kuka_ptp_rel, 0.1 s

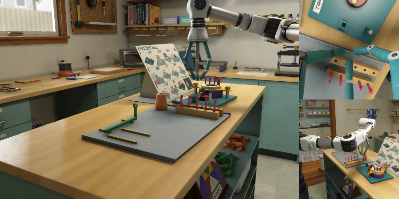R joints 102 62 -80 87 -87 107 44, 546 -351 139, -3 0 -100, -95 32 3, 18, tips 0 -15 200, 14 7 199, -13 8 200. Torso joints 278. Camera 278 780 311, 39 -89 -23, -92 -40 -1

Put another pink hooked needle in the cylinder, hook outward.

PTP_REL {A1 -0.29, A2 -2.51, A3 -0.12, A4 0.14, A5 -0.07, A6 -0.84, A7 5.33}
